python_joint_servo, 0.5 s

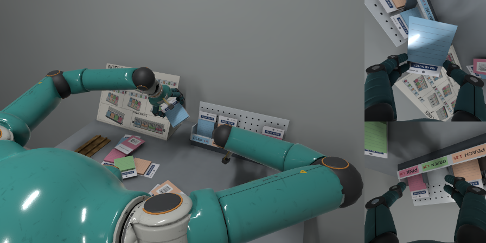R joints 85 73 -79 118 36 -72 10, 584 -271 120, 75 -17 -64, 30 95 10, 78, tips 0 -49 145, 12 47 147, -12 47 147. L joints 98 45 -66 101 56 -84 44, 595 44 209, 65 -6 -76, -62 54 -57, 69, tips 0 45 145, 12 -42 146, -12 -41 146. Torso joints 465. Base. Camera -161 -363 690, 76 36 -54, 43 -90 -1
right.servo_j([1.486, 1.272, -1.374, 2.066, 0.621, -1.260, 0.172])
right.gripper.move(0.078)
right.move_thumb(0.000, -0.049, 0.145)
right.move_index(0.012, 0.047, 0.147)
right.move_middle(-0.012, 0.047, 0.147)
left.servo_j([1.717, 0.784, -1.149, 1.766, 0.978, -1.458, 0.766])
left.gripper.move(0.069)
left.move_thumb(0.000, 0.045, 0.145)
left.move_index(0.012, -0.042, 0.146)
left.move_middle(-0.012, -0.041, 0.146)
torso.move(0.465)
base.move(0.000, 0.000, 0.000)

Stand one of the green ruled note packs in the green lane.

right.servo_j([1.503, 1.299, -1.295, 1.572, 1.458, -1.378, -0.106])
right.move_thumb(0.000, -0.048, 0.145)
right.move_index(0.012, 0.046, 0.147)
left.servo_j([1.844, 0.502, -1.552, 1.607, 0.302, -1.382, 0.595])
left.gripper.move(0.054)
left.move_thumb(0.000, 0.033, 0.144)
left.move_index(0.012, -0.032, 0.146)
left.move_middle(-0.012, -0.031, 0.145)
